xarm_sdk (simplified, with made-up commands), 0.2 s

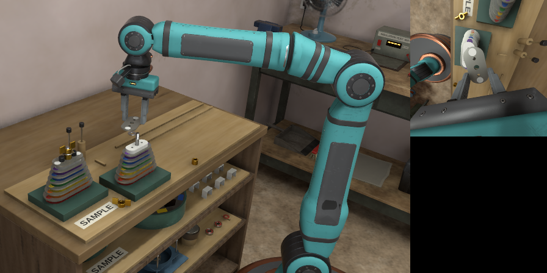R 494 325 192, 0 0 -100, 88 47 0, 40. Camera -362 1136 772, 53 -71 -47, -76 -64 10
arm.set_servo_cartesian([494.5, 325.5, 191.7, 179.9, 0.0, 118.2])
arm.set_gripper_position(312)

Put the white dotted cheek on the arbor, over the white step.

arm.set_servo_cartesian([472.3, 326.0, 191.4, 179.9, 0.1, 103.0])
arm.set_gripper_position(248)
